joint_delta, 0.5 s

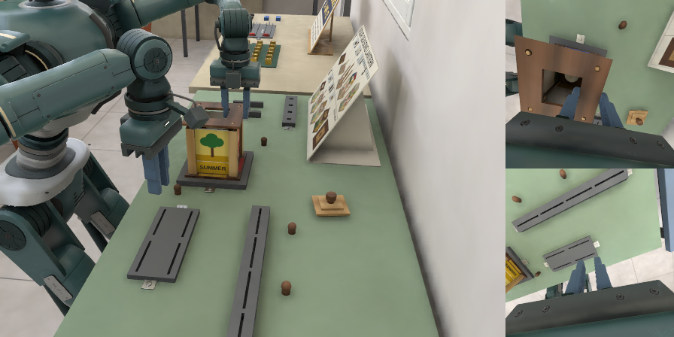R joints 122 78 -104 122 -75 101 55, 346 -334 214, 0 0 -100, -18 -98 0, 18. L joints 108 28 -102 106 -75 83 -14, 413 72 163, 0 0 -100, 100 0 0, 36. Torso joints 404. Base. Camera 564 -963 621, -9 86 -51, 99 11 1

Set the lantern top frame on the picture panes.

L489498493502488490503464 B500500500
